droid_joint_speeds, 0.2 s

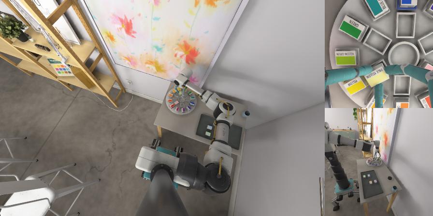R joints 73 11 -91 75 74 -82 -79, 624 30 47, 0 -1 -100, -81 58 0, 25, tips 0 -19 199, 15 9 199, -17 10 199. Torso joints 429. Base. Camera 38 13 1128, 34 11 -93, 31 -95 0

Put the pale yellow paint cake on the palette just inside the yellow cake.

[-0.04, -0.02, -0.01, -0.05, -0.02, 0.04, -0.02, 0.94, 0.000, 0.000, 0.000, 0.000, 0.000, 0.000, 0.000, 0.000, 0.000, 0.000, 0.000, 0.000, 0.00]
